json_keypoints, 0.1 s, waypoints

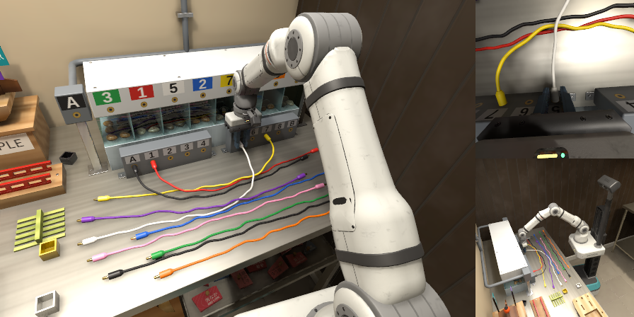R 684 7 52, -1 0 -100, -17 99 0, 21. Base. Camera -1 259 615, 71 -25 -65, -28 -96 7
{"arm": {"points": [684.9, 7.0, 171.7, 687.4, -13.6, 51.7, 680.4, 26.9, 51.7]}, "base": [0.0, 0.0, 0.000]}

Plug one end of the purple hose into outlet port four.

{"arm": {"points": [677.5, 11.9, 186.4, 680.9, -8.3, 66.4, 674.3, 32.3, 66.4]}, "base": [0.7, 0.0, 0.000]}
